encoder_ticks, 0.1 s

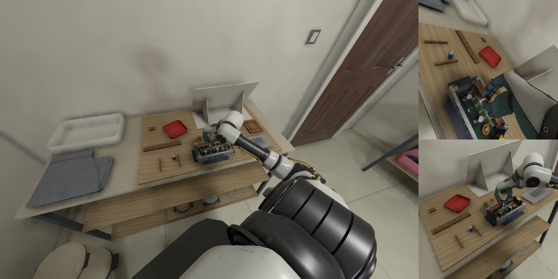R joints -1 50 118 42 -68 15, 447 -380 107, 2 0 -100, 99 13 2, 9, tips 15 36 123, 24 59 125, 7 60 125, -10 43 56, -22 42 51. Torso joints 357. Base. Head -39 45. Camera 67 -57 658, 52 -44 -73, -63 -78 2
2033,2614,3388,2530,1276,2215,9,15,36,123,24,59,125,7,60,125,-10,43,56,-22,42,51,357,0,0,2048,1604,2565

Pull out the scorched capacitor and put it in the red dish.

2163,2469,3300,2452,1220,2124,0,17,55,115,21,49,121,6,49,120,-10,44,56,-21,42,51,357,0,0,2048,1605,2564
